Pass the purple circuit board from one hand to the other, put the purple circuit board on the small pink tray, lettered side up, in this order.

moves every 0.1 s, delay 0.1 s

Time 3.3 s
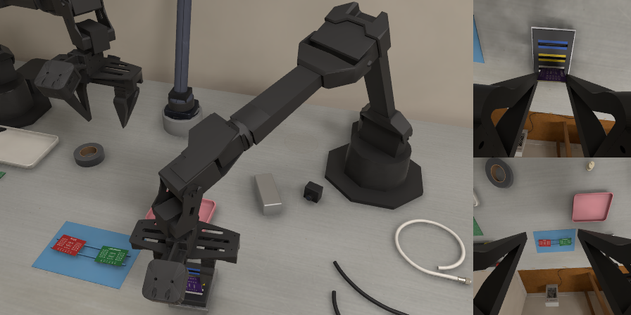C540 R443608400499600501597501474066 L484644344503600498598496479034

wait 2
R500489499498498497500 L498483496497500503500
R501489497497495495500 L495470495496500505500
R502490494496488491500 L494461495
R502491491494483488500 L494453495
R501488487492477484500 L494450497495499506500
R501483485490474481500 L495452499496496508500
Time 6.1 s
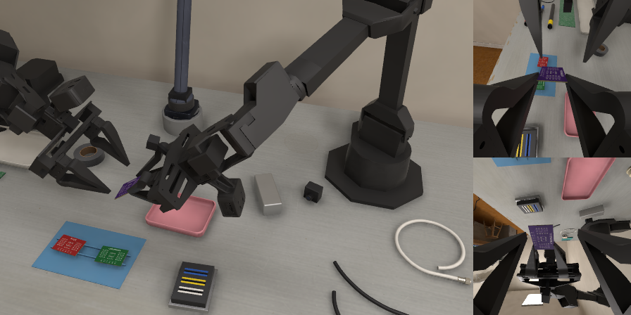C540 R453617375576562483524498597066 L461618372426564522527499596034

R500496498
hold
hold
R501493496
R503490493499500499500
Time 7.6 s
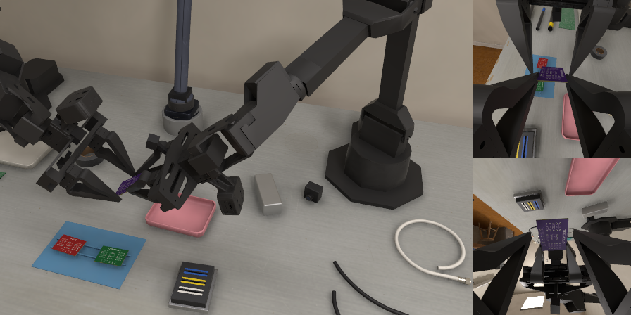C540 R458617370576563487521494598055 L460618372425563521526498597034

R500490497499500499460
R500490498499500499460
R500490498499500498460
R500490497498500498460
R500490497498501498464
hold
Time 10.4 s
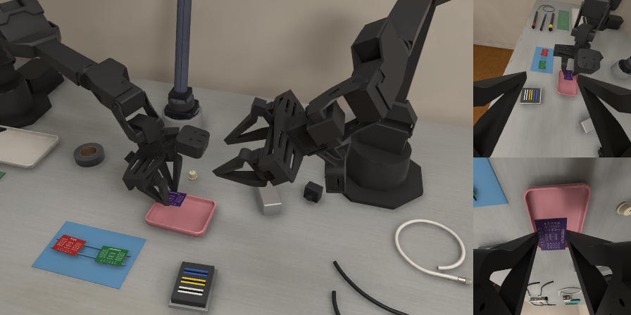C540 R470645390524597496528497596034 L496598365424562521525498597066

hold
hold
hold
R506493499
R508496499498500498500
R510502500
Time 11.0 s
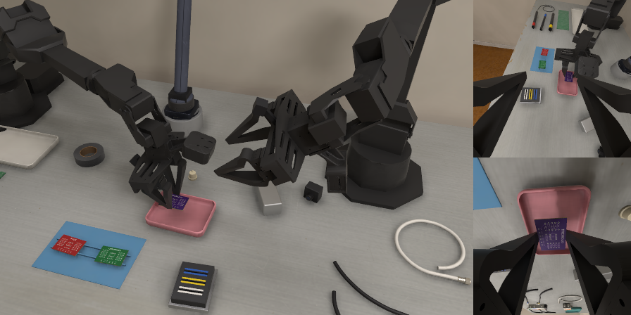C540 R471647391521598495528498596034 L496598365424562521525498597066

R511507500
R512509500
R511509499498501498500
R510504499
R509500498
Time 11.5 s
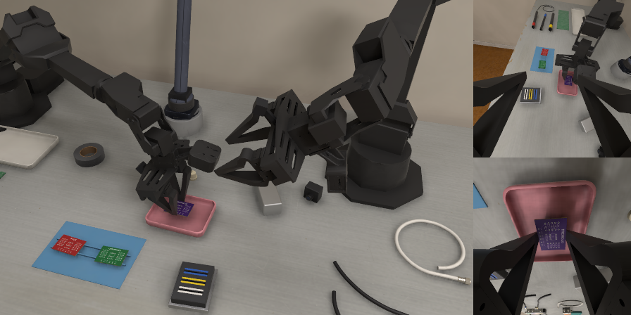C540 R473653391521598496528498596034 L496598365424562521525498597066

R508496498498500498500
hold
hold
hold
R503483497498500497500
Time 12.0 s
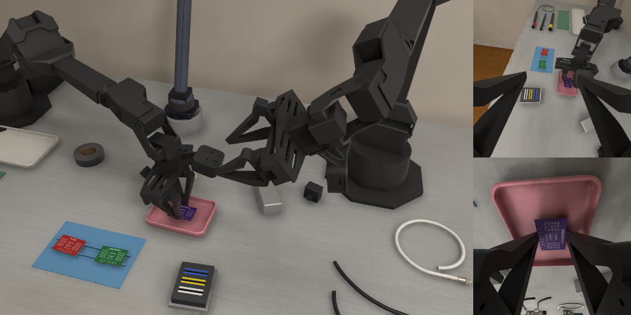C540 R474655391521598495529499596034 L496598365424562521525497597066

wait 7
R503483497498500497510
hold
hold
hold
hold
R503475497
R503462496497500496508
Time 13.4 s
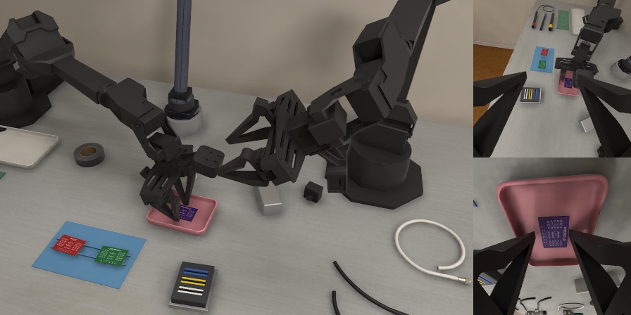C540 R474655391521598495529499596044 L496598365424562521525497597066

R502445495
R500428495496500495516
R498413496
R496403497495501494500 L502489502
R495404498
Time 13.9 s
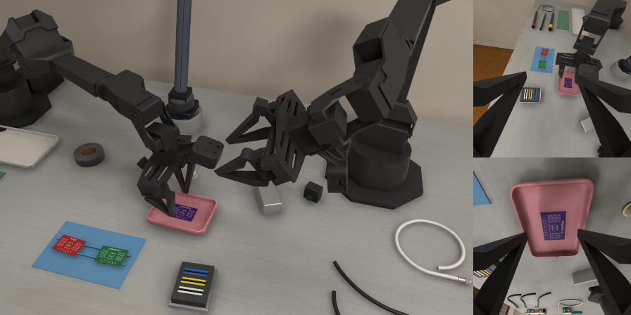C540 R473648392519598497528498596066 L496598365424562521525497597066

R496415498
R496431498
R498448498
hold
hold
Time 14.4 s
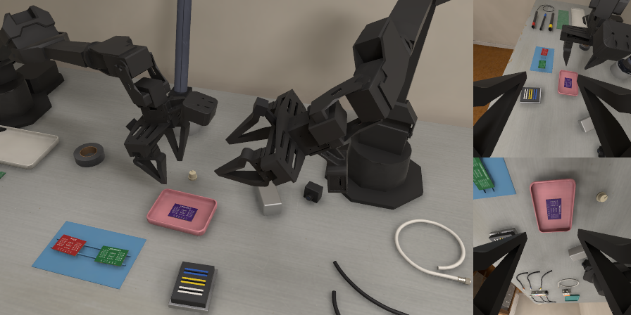C540 R472627392521598495529499596066 L497598365424562521525497597066

hold
hold
hold
hold
hold
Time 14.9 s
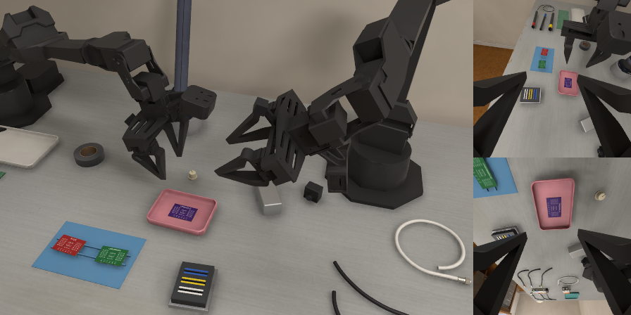C540 R472626392522597494529499596066 L497598365424562521525497597066

hold
hold
hold
hold
hold
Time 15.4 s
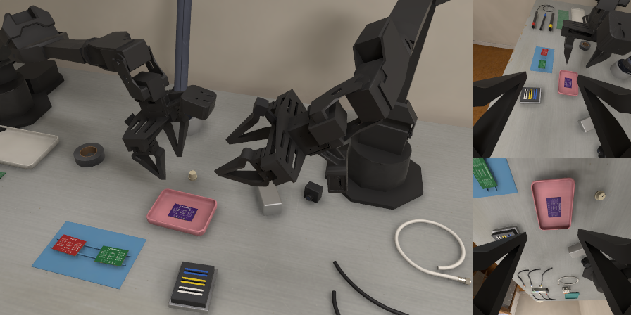C540 R472626392522597494529499596066 L497598365424562521525497597066

done
